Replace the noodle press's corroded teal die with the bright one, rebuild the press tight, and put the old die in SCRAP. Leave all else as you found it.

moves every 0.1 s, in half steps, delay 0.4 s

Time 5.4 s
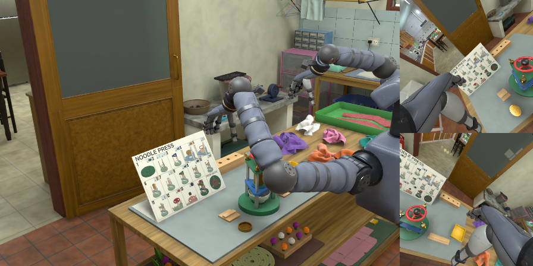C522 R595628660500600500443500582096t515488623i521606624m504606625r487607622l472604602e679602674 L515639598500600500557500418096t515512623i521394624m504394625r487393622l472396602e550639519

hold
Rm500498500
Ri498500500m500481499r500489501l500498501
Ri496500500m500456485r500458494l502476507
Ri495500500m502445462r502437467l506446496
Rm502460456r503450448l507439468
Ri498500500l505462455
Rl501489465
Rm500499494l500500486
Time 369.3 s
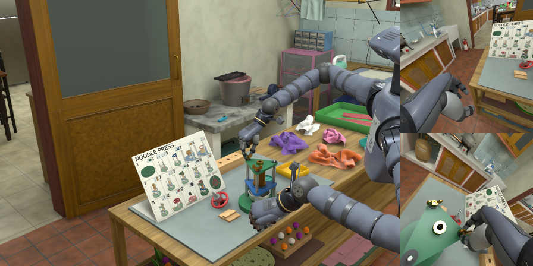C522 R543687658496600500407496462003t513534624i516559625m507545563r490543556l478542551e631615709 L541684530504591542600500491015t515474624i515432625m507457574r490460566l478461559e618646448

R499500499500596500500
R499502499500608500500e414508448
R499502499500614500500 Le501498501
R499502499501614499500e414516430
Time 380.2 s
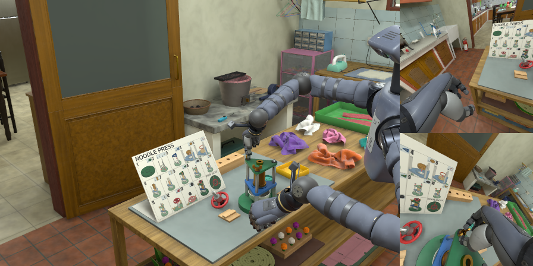C522 R542685658500600500479500598007t515531625i515563625m506544574r490540566l479539560e603620689 L541684530504591542600500491015t515474624i515432625m507457574r490460566l478461559e618645448

R499486499500402503500i500501500e563486535
R500490500499418501500e541488519
R500492500497426500500e530492513
R499494501497430500500e517496507
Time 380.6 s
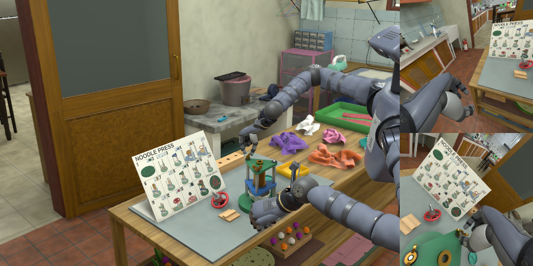C522 R543683658501600500412501548007t516531624i515563625m506544574r490540566l479539560e620615702 L541684530504591542600500491015t515474624i515432625m507457574r490460566l478461559e618646448

R497496503499434501500
R499500501499436501500
R500502500499434501500e493546501
R499500499500426500500e483566496
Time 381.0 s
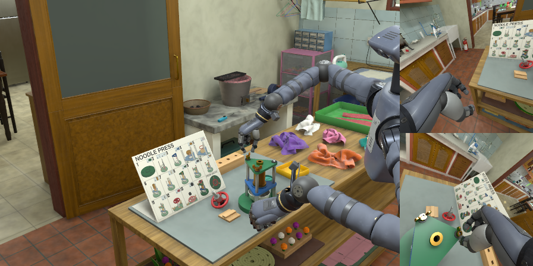C522 R543680657501600500402501482008t515530624i515563625m506544574r490540566l479539560e630612708 L541684530504591542600500491015t515474624i515432625m507457574r490460566l478461559e618646448

R500500500500422500500e471572486 Le500506500
R500500500500414500500e458570473
R501502501500398500500
R501506499500388500500
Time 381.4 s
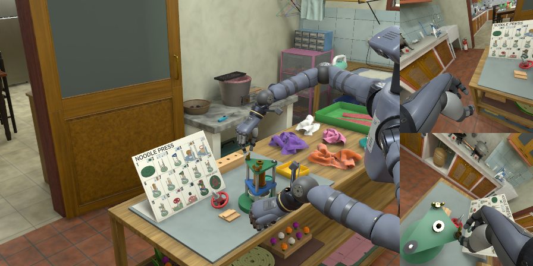C522 R543680658500600500422500437008t515530624i515563625m506544574r490540566l479539560e630617708 L541684530504591542600500491015t515474624i515432625m507457574r490460566l478461559e618645448

R499508499501384501500
R499516499501406501500
R499524499500452500500
R501526501501508499500e501506501
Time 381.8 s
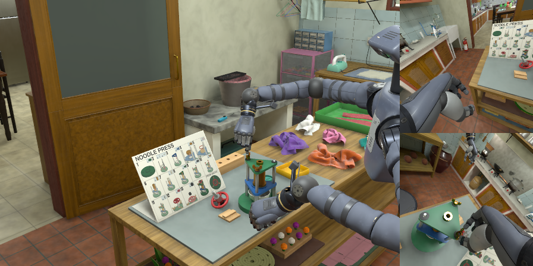C522 R543680658501600500478500402008t515530624i515563625m506544574r490540566l479539560e620631702 L541684530504591542600500491015t515474624i515432625m507457574r490460566l478461559e618646448

R503516503503568500500e547502547
R501504504503604500500e584500570
R503498503500614500500
R501498501499610501500
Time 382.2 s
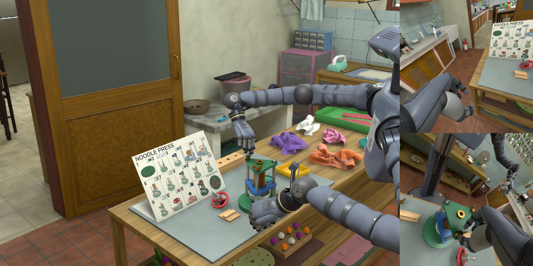C522 R542684657500600499541499409008t515530624i515563625m506544574r490540566l479539560e606633690 L541684530504591542600500491015t515474624i515432625m507457574r490460566l478461559e618646448

R499498499500596503500i500499500e568480541
R499498499501586501500
R500498500499580501500t502500500i500498500
R500498500499574501500t502501500i499498500
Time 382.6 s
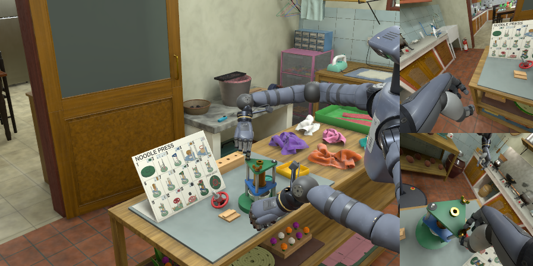C522 R543686658501600500477501403009t514530624i515564625m506544574r490540566l479539560e620634702 L541684531504591542600500491015t515474624i515432625m507457574r490460566l478461559e618646448

R501498499500572500500
R500500500500574500500
R499500499500578500500
R499500499500582500500
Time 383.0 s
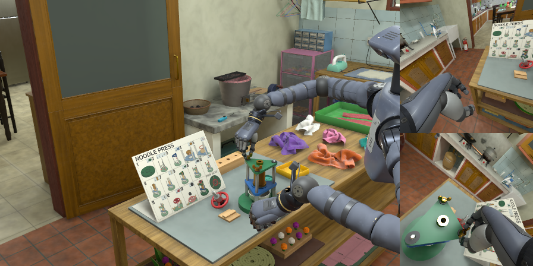C522 R543686658501600500421501439009t514530625i516564626m506544574r490540566l479539560e631629709 L541684530504591542600500491015t515474624i515432625m507457574r490460566l478461559e618646448

R500500500500592500500
R500500500500604500500
R497500500501612499500
R497500500501616499500t502502499i500498499e412514437
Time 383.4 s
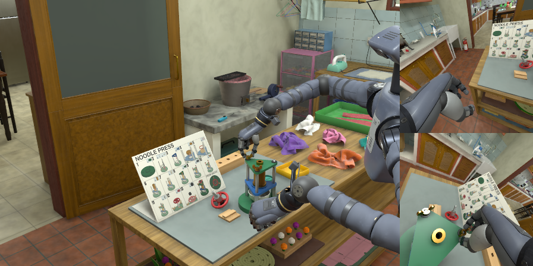C522 R543686658501600500400501490009t515530625i515564626m506544574r490540566l479539560e631629709 L541684530504591542600500491015t515474624i515432625m507457574r490460566l478461559e618646448

R500500500501618499500
R501500499501616499500e421488429
R500496497501562499500e446430457
R500488500501470499500e505418514
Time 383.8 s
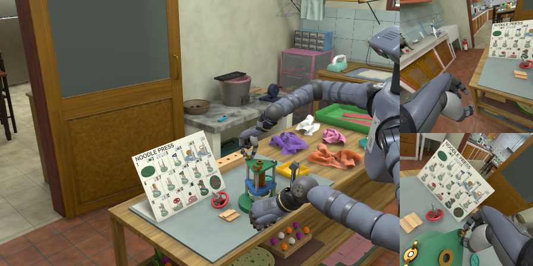C522 R543686658500600499421501562009t515529625i515563626m506544574r490540566l479539560e619633701 L541684530504591542600500491015t515474624i515432625m507457574r490460566l478461559e618646448

R503484503500408497500i499500500e552450556
R505484503499386499500t501502500i500501500e577482568
R505488503499384499500t499500500e588494566
R500486500500386500500e583490555
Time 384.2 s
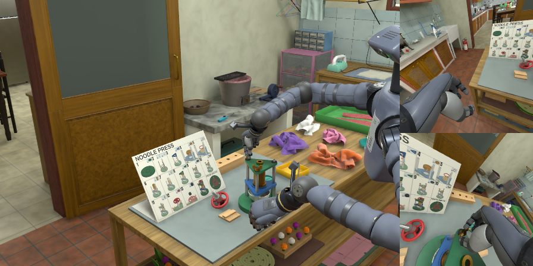C522 R542686657499600500481500598008t515530624i515563625m506544574r490540566l479539560e604628689 L541684530504591542600500491015t515474624i515432625m507457574r490460566l478461559e618646448

R499488499500394500500e573486543 Le499498501
R499490499499410501500t499499501e552470526
R500492500499422501500e533454513
R500492503497426500500e517460504
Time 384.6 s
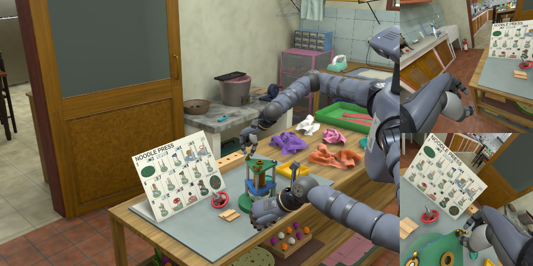C522 R543683658501600500418501557006t516532624i515562625m506544574r490540566l479539560e618621702 L541684531504591542600500491015t515474624i515432625m507457574r490460566l478461559e618646448

R497494503497432500500
R497498503499436501500
R499500501499436501500
R499500501500430500500
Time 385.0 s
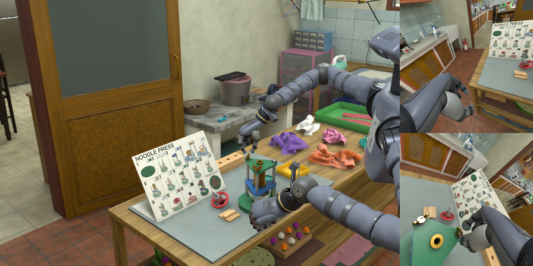C522 R543681657501600501401501489008t515530625i516562625m506544574r490540566l479539560e630614708 L541684530504591542600500491015t515474624i515432625m507457574r490460566l478461559e618646448

R500500500500424500500
R500500497499422501500
R499502499500412500500
R500502500500396500500
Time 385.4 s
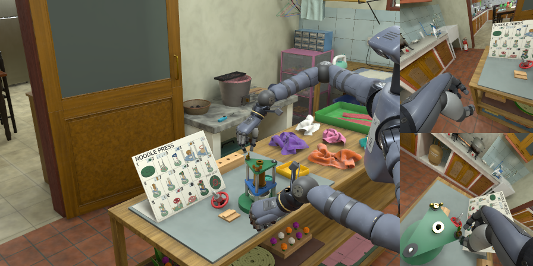C522 R543680658500600500418500442008t515530625i516562625m506544574r490540566l479539560e630615708 L541684530504591542600500491015t515474624i515432625m507457574r490460566l478461559e618646448

R500504500500384500500e410518435
R499510499501382501500
R499518499500414500500
R501530499501462499500e468508467
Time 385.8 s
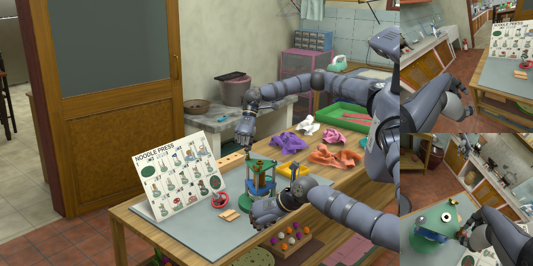C522 R543680658501600500466500406008t515530625i516563625m506544574r490540566l479539560e622622704 L541684530504591542600500491015t515474624i515432625m507457574r490460566l478461559e618646448

R503526503503522500500e516504515
R501512504503578500500e560500556
R502504506500608500500e583494573
R503500503500618500500
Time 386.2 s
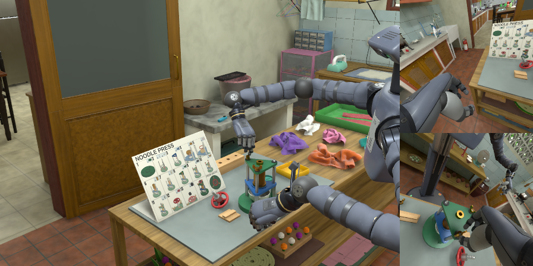C522 R542682657500600499543499410008t515530625i516563625m506544574r490540566l479539560e605626690 L541684530504591542600500491015t515474624i515432625m507457574r490460566l478461559e618645448

R501498499501608501500
R500498497500590503500t502500499e559468536
R499498499499578501500i499500500e540456521
R500498500499572501500
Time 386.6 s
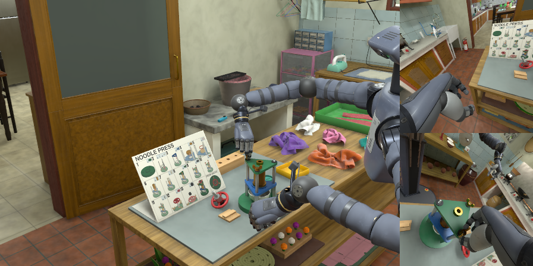C522 R543686658501600500499500400008t514530625i516563625m506544574r490540566l479539560e614626699 L541684530504591542600500491015t515474624i515432625m507457574r490460566l478461559e618646448

R500500500500564500500
R500498500500558500500t501505499i501496499m500500499r500500499l500500499e504462499
R500498500500558500500t501509498i501492498m500500497r500500497l500500497
R500500500500560500500t501512497i501490497l501500497e496478496
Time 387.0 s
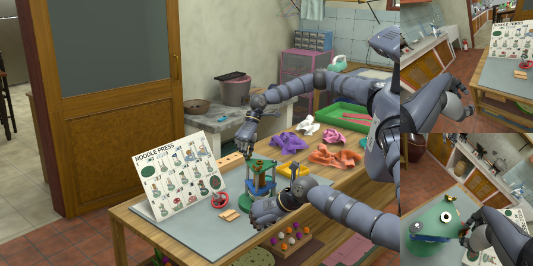C522 R543686658501600500434501425009t514529624i515563625m506544574r490540566l479539560e627620707 L541684530504591542600500491015t515474624i515432625m507457574r490460566l478461559e618645448

R501500499500564500500t501508498i501493498m500500497r500500497
R500498500500568500500t501502500i500497499m500500497r500500497l501501498
R497498500500572500500t502502500i500498499m500500497l500500498e471500486
R499500499500588500500t502501500i500499500m500500497r500500497l500500498
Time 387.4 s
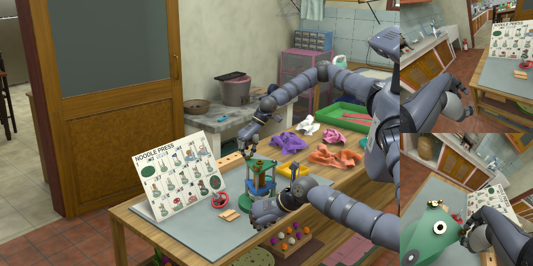C522 R543686658501600500407501463006t515532624i516562625m506544573r490540565l478539558e629612708 L541684530504591542600500491015t515474624i515432625m507457574r490460566l478461559e618645448

R500500500500606500500r500501498l500501498e432500456
R500500500500616500500l500501499
R499500499501618499500t502501500i500499500r500501501l500500501
R499500499501618499500t502500500i500501500m500500501e421512429
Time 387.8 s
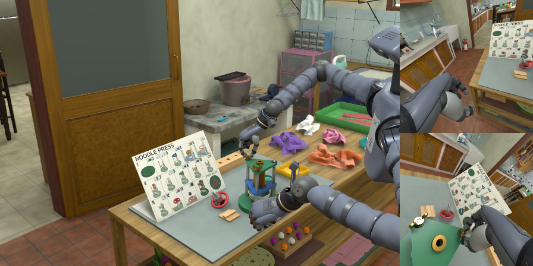C522 R543686658501600500401501512005t514533624i516561625m506544569r490540561l479540555e625612705 L541684530504591542600500491015t515474624i515432625m507457574r490460566l478461559e618645447

R500500500501614499500m500500502r500500502l500499502
R501500499501574499500m500500503r500500502
R501502499500528497500i499501500l501500502
Rt502500500m500500502r500500502
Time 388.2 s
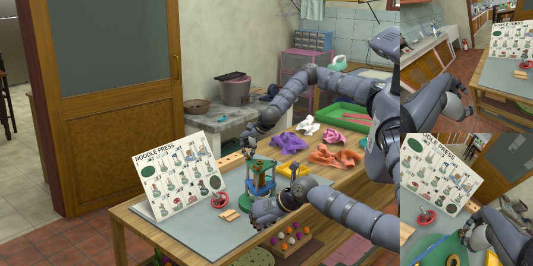C522 R543686658500600499443501582006t514532624i516561625m506544567r490541560l479540554e609613694 L541684530504591542600500491015t515474624i515432625m507457574r490460566l478461559e618646447

Rt502502500i500498500
R500500500i500497499m500500499r499500500
R499500499500494500500t502503499r500500498l500500499
R500494500499456501500i500498500m500500498r500500498
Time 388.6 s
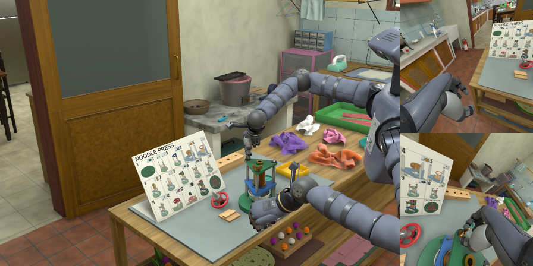C522 R543686658500600500495500600007t514532624i516563625m506544570r490541562l479539556e600616685 L541684530504591542600500491015t515474624i515432625m507457574r490460566l478461559e618646447

R500488503499410501500t501502500i500499500e551474554
R503484503499390501500t500502500i500498500e568470565 Le501500501
R504486502500386500500t499497501i499503501m500501503r500501503l500500502e581478567
R503488500500384500500e584494562
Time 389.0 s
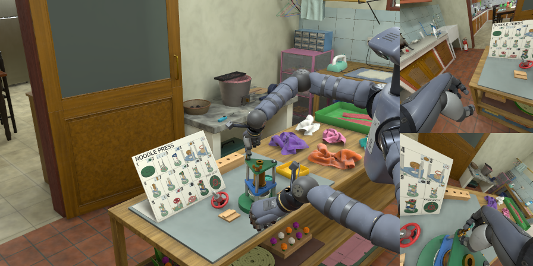C522 R543686658500600500493500600006t515532624i515562625m507544570r490541563l479540557e600616685 L541684530504591542600500491015t515474624i515432625m507457574r490460566l478461559e618646447

R499484499499386501500m500500502r500500502e583496555
R500488500499402501500i500501500m500500502r500499501l500500502e564490536
R501490501499420501500r500499501e541488519
R500494500499450501500e522494510
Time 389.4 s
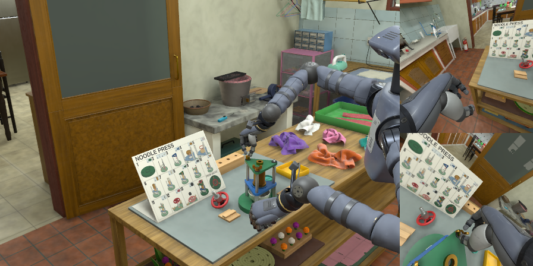C522 R543684658500600500426500568004t516534624i515561625m507544570r490541562l479540556e614611698 L541684530504591542600500491015t515474624i515432625m507457574r490460566l478461559e618646448

R499498501499480501500m500499501r500499501
R499500501
Rl500499500
hold
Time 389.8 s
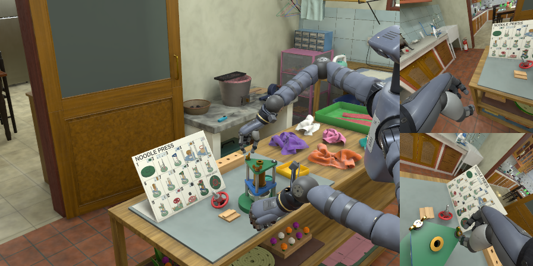C522 R543681658500600500400500499009t515530625i515564626m507544573r490541565l478540559e628609706 L541684530504591542600500491015t515474624i515432625m507457574r490460566l478461559e618646448

R500498500500492500500
R500496500500478500500
R501496501501462499500
R501498501500448500500
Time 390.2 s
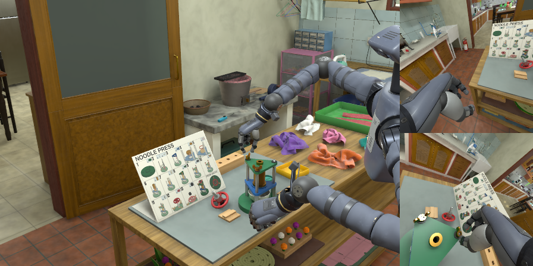C522 R543681658500600500400500490008t515530625i515564626m507543574r490540566l478539560e629609707 L541684530504591542600500491015t515474624i515432625m507457574r490460566l478461559e618646448

R500500500500440500500
R500500500500438500500e498538504
R500500500500432500500e491564502
R500500500500424500500e482578495 Le499500501
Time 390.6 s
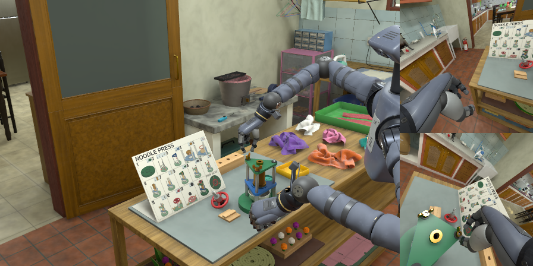C522 R543680658500600500403500474008t515530625i515564626m507543574r490540566l478539560e630608707 L541684530504591542600500491015t515474624i515432625m507457574r490460566l478461559e618646448

R500500500500418500500e466576482
R500502500500406500500
R500502500500394500500
R499506499500386500500
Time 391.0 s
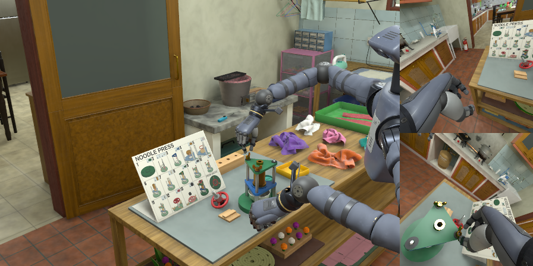C522 R543680658501600500426501433008t515530625i515564626m507543574r490540566l478539560e630617708 L541684530504591542600500491015t515474624i515432625m507457574r490460566l478461559e618646448

R499512499500390500500
R499520499500428500500
R500528500501478501500
R503522503503540500500
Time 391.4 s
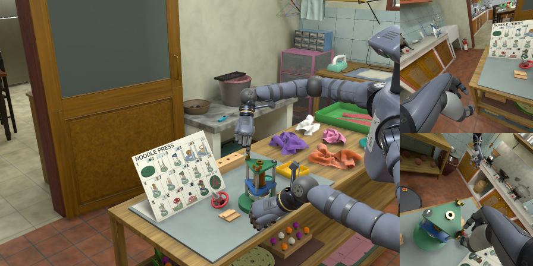C522 R543680658500600500488500401008t515530625i515564626m507543574r490540566l478539560e618629701 L541684530504591542600500491015t515474624i515432625m507457574r490460566l478461559e618646448

R501508504503590500500e570500561
R501500504501608501500e588492569
R501498501500610500500
R501498499500600500500t501500500
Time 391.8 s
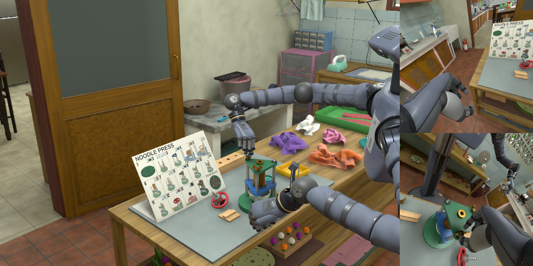C522 R543685657500600499539499408008t515530625i515564626m507543574r490540566l478539560e606632691 L541684530504591542600500491015t515474624i515432625m507457574r490460566l478461559e618646448

R500498497500586503500i500498499e556474533
R499498499500580503500t502500500
R500498500499574501500
R500498500499570501500
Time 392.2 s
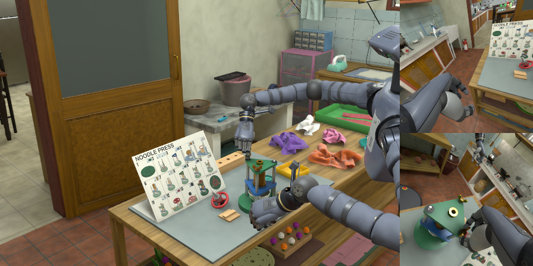C522 R543686658501600500467501406009t514530624i515564626m507543574r490540566l478539560e622632704 L541684531504591542600500491015t515474624i515432625m507457574r490460566l478461559e618646448

R500500500500568500500t502501500e501478501
R500500500500570500500
R500500500500576500500
R500498500500582500500t501502499i499499500
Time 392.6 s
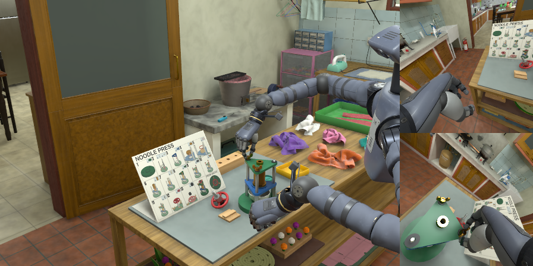C522 R543686658500600500419500442009t515529625i515563625m507543574r490540566l478539560e631626709 L541684530504591542600500491015t515474624i515432625m507457574r490460566l478461559e618646448

R499498501500592500500
R497500500500606500500e431508462
R497500500500614500500
R499500501501616501500t501501500
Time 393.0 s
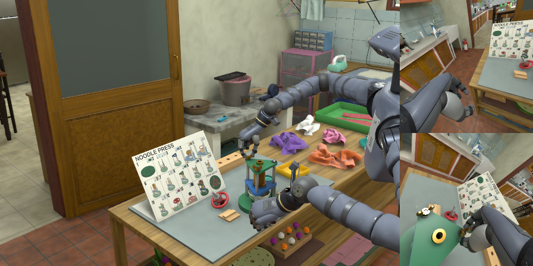C522 R543686658501600500400501492009t515530625i515564625m507543574r490540566l478539560e631624709 L541684530504591542600500491015t515474624i515432625m507457574r490460566l478461559e618645448

R500500500501616499500e418514431
R500500500500614497500e424504429
R500496500501554499500t501502500
R500490500501460499500
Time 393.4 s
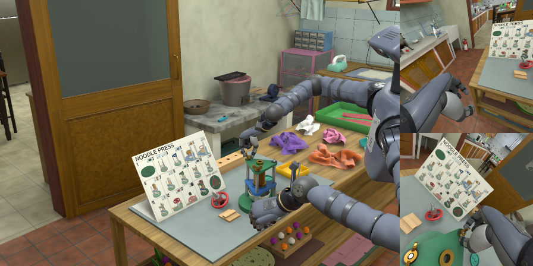C522 R543686658500600499423501564009t515530624i515563625m507543574r490540566l478539560e617627701 L541684530504591542600500491015t515474624i515432625m507457574r490460566l478461559e618646448

R503486503499402499500
R505484503499384499500e581472570
R504486502500382500500t499500500e587476565
R501488499500386500500t499499500e583482555
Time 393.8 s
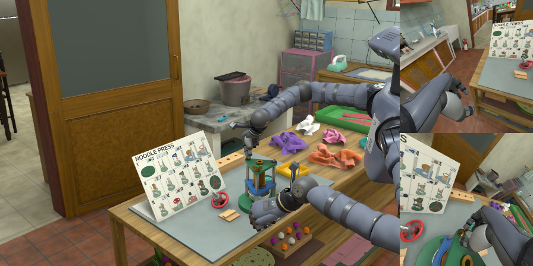C522 R542686657500600500481500598009t515530624i515563625m507543574r490540566l478539560e604629689 L541684530504591542600500491015t515474624i515432625m507457574r490460566l478461559e618646448

R499488499497396500500e570486540
R499490499497408500500i500501500
R500490500499418501500
R500494503499424501500
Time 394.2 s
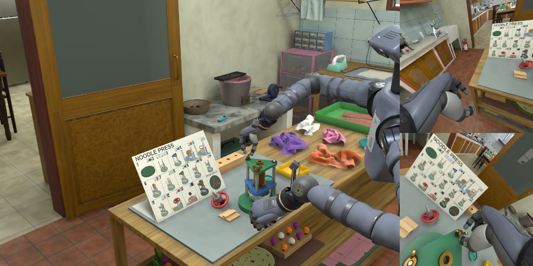C522 R543683658500600501416500554007t516531624i515563625m507543574r490540566l478539560e619624703 L541684531504591542600500491015t515474624i515432625m507457574r490460566l478461559e618645448

R499496501496426501500
R497500500497428500500
R497500500500428500500
R499498499501422501500e474544486
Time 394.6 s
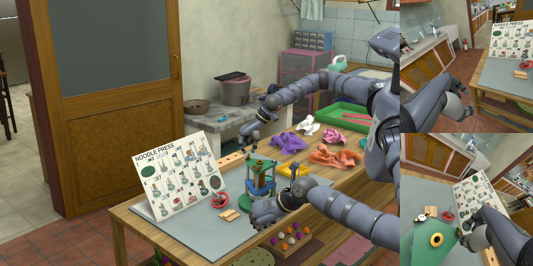C522 R543681658501600501401501486008t515530624i515563625m507543574r490540566l478539560e631622709 L541684530504591542600500491015t515474624i515432625m507457574r490460566l478461559e618646448

R500500500499418501500e464562478
R501504501500410500500
R501502501500396500500
R499502499500386500500
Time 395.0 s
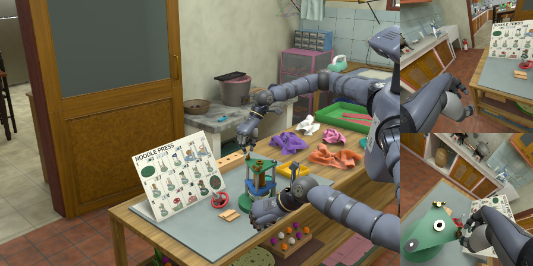C522 R543680658501600500423501436008t515530624i515564625m507543574r490540566l478539560e631623709 L541684530504591542600500491015t515474624i515432625m507457574r490460566l478461559e618646448

R497508497500382500500
R499516499501404501500
R500526500503452500500
R503526503504508499500
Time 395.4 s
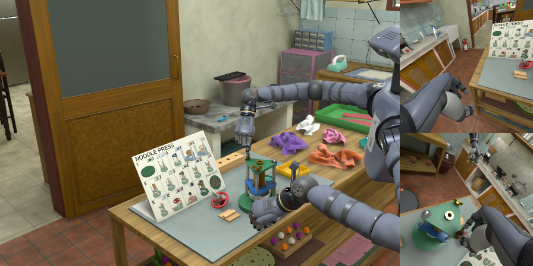C522 R543680658500600500483500402008t515530624i515564625m507543574r490540566l478539560e619633702 L541684531504591542600500491015t515474624i515432625m507457574r490460566l478461559e618646448

R504516504503566500500e550508547
R501506504501602501500e581504570
R503500503500614500500
R500498500499612501500i500499500
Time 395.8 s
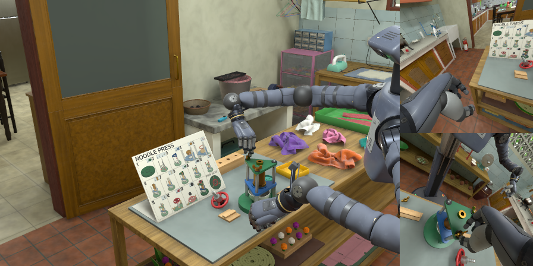C522 R543684657500600499546499411008t515530624i515564625m507543574r490540566l478539560e605635689 L541684530504591542600500491015t515474624i515432625m507457574r490460566l478461559e618646448

R499500499499600501500
R500500500499590501500t502500500e556478533
R500500500500582503500
R500500500499578501500
